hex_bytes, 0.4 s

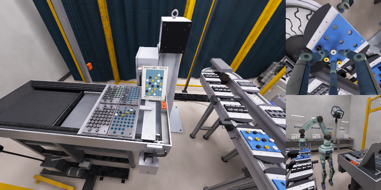R 674 559 33, 0 100 0, -6 0 100, 29, tips 0 -23 146, 19 11 146, -20 11 146. Base. Camera 626, 0 66 75, 100 0 0

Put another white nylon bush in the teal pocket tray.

8027FF8EF800800800CB2800800800800800800800800800800800800
